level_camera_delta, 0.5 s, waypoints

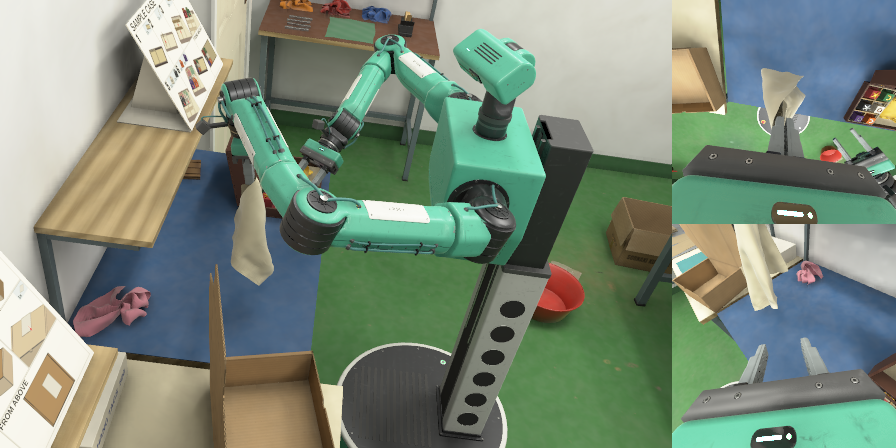R 33 1002 1469, -49 58 -65, -80 -1 60, 49. L -93 857 1260, 13 99 0, 4 0 100, 2. Base. Camera 2007, 8 61 79, 99 -13 0

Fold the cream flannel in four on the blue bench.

R499501503497485500500 L510500495499541501501 B500500500
